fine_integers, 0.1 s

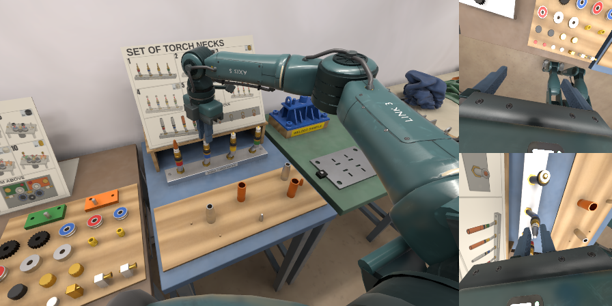R 580 -167 958, 0 0 -100, -93 -37 0, 20. L 314 364 1067, 0 0 -100, 0 -100 0, 110. Base. Head -24 41. Camera 106 -34 1314, 69 -31 -65, -41 -91 0
57962,-16699,95775,-25950,17679,-59,1961,31408,36368,106693,-31416,7,4,11000,0,0,0,-4186,7140

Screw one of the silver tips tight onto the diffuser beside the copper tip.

57958,-16699,95760,-25933,17704,-56,0,31398,36373,106687,-31415,8,10,11000,-14,-9,0,-4182,7140
